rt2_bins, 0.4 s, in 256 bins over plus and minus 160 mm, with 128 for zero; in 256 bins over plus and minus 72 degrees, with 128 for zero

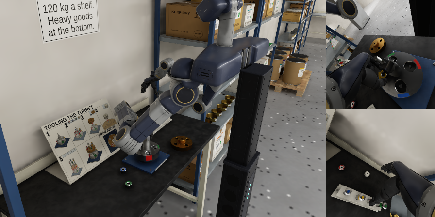R 568 -204 237, 0 0 -100, 100 0 0, 96, tips 15 -12 123, 21 106 124, 4 106 125, -13 107 122, -28 104 102. L 395 58 90, 0 0 -100, 48 88 0, 19, tips 15 -23 124, 15 -69 125, 6 -45 63, -10 -42 56, -22 -42 51. Base. Camera -391 1029 892, 51 -74 -44, -81 -58 2

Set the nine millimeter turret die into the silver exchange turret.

0 128 128 128 128 128 128 0 128 128 128 128 128 128 128 128 128 128 128 128 128 128 128 153 161 141 128 128 144 171 128 134 128 128 121 128 128 129 135 128 129 133 128 129 133 128 128 128
